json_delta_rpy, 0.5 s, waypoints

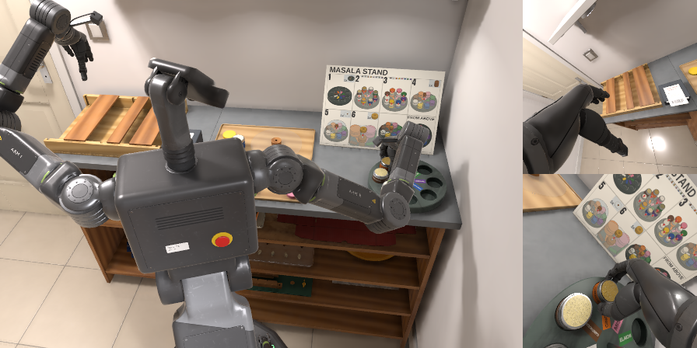R 316 -675 52, 1 0 -100, 99 -10 1, 45, tips 15 16 124, 24 76 125, 6 75 125, -11 43 56, -22 41 51. L 493 242 466, 0 0 -100, -100 2 0, 96, tips 15 12 123, 21 -106 124, 4 -106 125, -13 -107 122, -28 -104 102. Base. Camera -759 -54 1053, 74 -12 -66, -20 -98 -5

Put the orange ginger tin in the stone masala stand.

{"right": {"position": {"x": 2.0, "y": 5.8, "z": 24.5}, "grip": 0.61, "thumb": {"thumb_x": -0.6, "thumb_y": -6.4, "thumb_z": 0.0}, "index": {"index_x": -0.8, "index_y": 7.7, "index_z": 0.0}, "middle": {"middle_x": 0.0, "middle_y": 7.9, "middle_z": 0.0}, "ring": {"ring_x": 0.0, "ring_y": -0.5, "ring_z": 2.0}, "little": {"little_x": 0.5, "little_y": -1.5, "little_z": 2.0}}, "left": {"position": {"x": -0.1, "y": 0.0, "z": 0.0}}, "base": {"forward": -0.2, "left": 0.0, "turn_left": 0.0}}
